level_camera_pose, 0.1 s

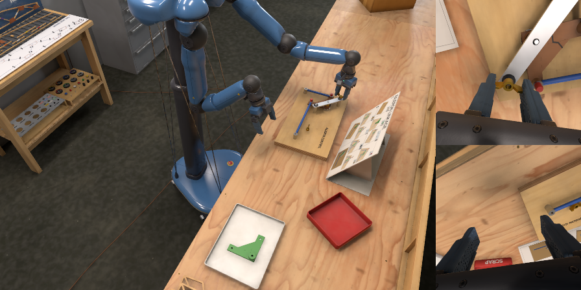R 183 1117 1129, 32 94 -14, 63 -10 77, 94. L 599 1180 1394, 0 100 0, -65 0 76, 39. Base. Camera 1286, -3 74 67, 100 3 0
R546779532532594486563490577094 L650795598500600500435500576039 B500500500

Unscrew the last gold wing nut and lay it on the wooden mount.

L650795598500600500434500575029
